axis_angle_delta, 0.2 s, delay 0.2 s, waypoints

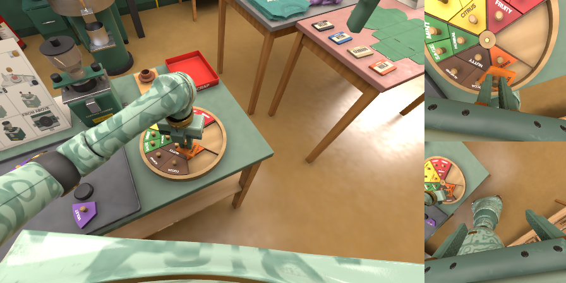R 362 -197 1285, 0 0 -100, 0 -100 0, 110. L 418 106 894, 0 0 -100, -8 -100 0, 13. Base. Camera 122 5 1396, 53 4 -85, 8 -100 0

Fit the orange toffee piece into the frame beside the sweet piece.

right position: 0.0 0.1 0.0; rotation: 0.33 -0.80 -0.51 0.1
left position: 0.3 -5.4 -2.1; rotation: -0.03 -0.02 -1.00 16.0; gripper: 0.0
base: 0.0 0.0 0.0
